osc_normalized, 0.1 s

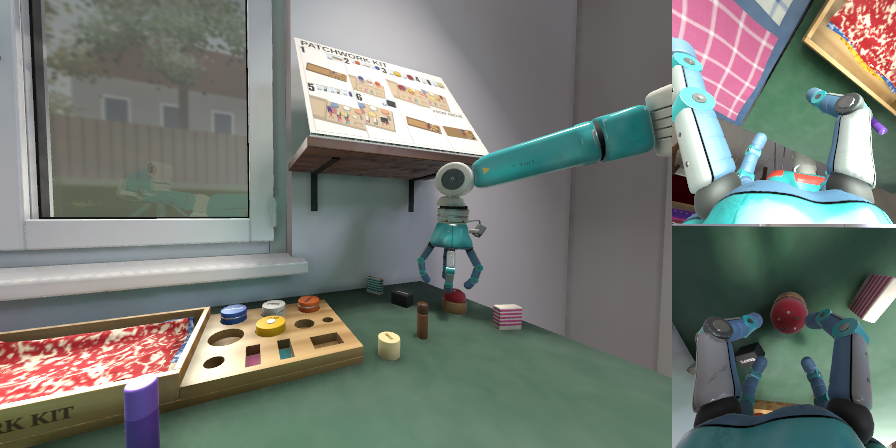R 401 -532 848, 8 -3 -100, -51 86 -7, 65, tips 0 -39 123, 39 0 123, 0 39 123, -39 0 123. L 441 250 969, 0 1 -100, 88 -47 0, 67, tips 0 40 124, 96 0 109, 0 -40 123, -96 0 109. Base. Head -36 2. Camera 152 -53 987, 81 -59 -4, -59 -81 0

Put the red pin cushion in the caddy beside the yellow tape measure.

[-0.012, -0.032, -0.002, 0.011, 0.005, 0.000, -0.04, 0.000, 0.000, 0.000, 0.000, 0.000, 0.000, 0.000, 0.000, 0.000, 0.000, 0.000, 0.000, 0.000, 0.000, 0.000, 0.000, 0.000, 0.000, -0.05, 0.000, 0.000, 0.000, 0.000, 0.000, 0.000, 0.000, 0.000, 0.000, 0.000, 0.000, 0.000, 0.000, 0.000, 0.000, 0.000, 0.000]
